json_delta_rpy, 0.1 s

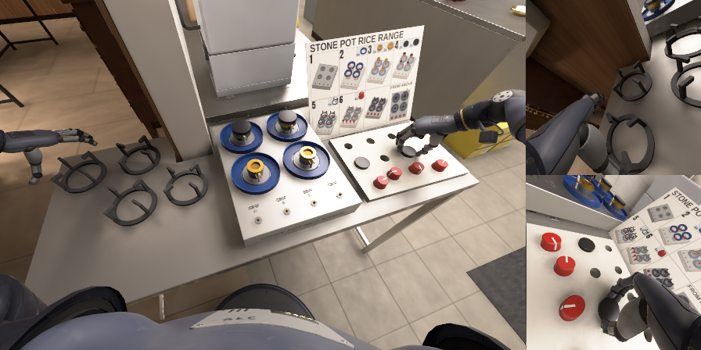R 614 -424 33, 0 0 -100, 45 89 0, 37, tips 15 20 124, 24 71 126, 6 72 125, -9 40 59, -21 39 53. L 434 587 69, 0 -1 -100, -89 45 -1, 96, tips 15 35 107, 21 -129 108, 4 -129 109, -12 -130 106, -31 -124 84. Base. Camera 123 7 525, 58 5 -82, 9 -100 0

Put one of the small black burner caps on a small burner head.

{"right": {"position": {"x": -1.0, "y": 2.0, "z": 5.6}, "grip": 0.23}}
